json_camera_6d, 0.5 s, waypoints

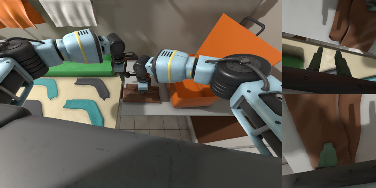R 11 -15 599, 1 54 84, -2 -84 54, 0. L -115 -110 597, 0 54 84, 2 84 -54, 31. Base. Head 9 57. Camera 1307, 0 -54 -84
{"right": {"position": [0.011, -0.015, 0.599], "rotation": [-1.000, 0.023, -0.003, -0.021, -0.842, 0.540], "gripper": 0.000}, "left": {"position": [-0.115, -0.110, 0.597], "rotation": [1.000, -0.014, 0.014, 0.019, 0.841, -0.541], "gripper": 0.031}, "base": [0.000, 0.000, 0.000], "head": [0.162, 0.999]}

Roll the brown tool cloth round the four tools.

{"right": {"position": [0.011, -0.006, 0.594], "rotation": [-1.000, 0.022, -0.003, -0.021, -0.842, 0.540], "gripper": 0.000}, "left": {"position": [-0.115, -0.110, 0.597], "rotation": [1.000, -0.012, 0.002, 0.011, 0.840, -0.543], "gripper": 0.031}, "base": [0.000, 0.000, 0.000], "head": [0.161, 0.999]}
